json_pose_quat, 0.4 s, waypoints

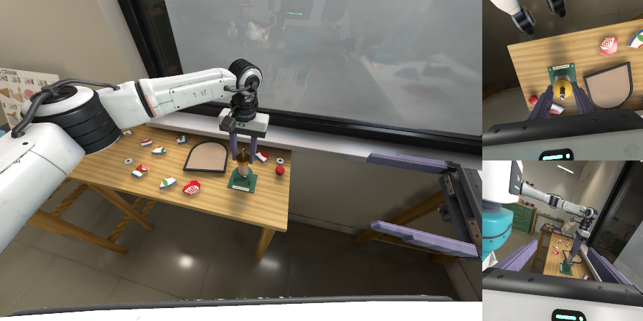R 299 -264 1064, 34 94 -7, 93 -33 19, 128. L 512 -18 923, 0 0 -100, 29 96 0, 47. Base. Camera 148 -2 1327, 66 -2 -75, -2 -100 0
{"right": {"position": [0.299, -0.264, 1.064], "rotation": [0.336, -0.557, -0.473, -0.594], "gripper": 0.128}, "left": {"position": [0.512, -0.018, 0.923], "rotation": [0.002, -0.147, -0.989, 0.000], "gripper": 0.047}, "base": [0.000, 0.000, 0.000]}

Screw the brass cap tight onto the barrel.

{"right": {"position": [0.299, -0.263, 1.065], "gripper": 0.085}, "left": {"rotation": [0.003, -0.160, -0.987, 0.000], "gripper": 0.058}}
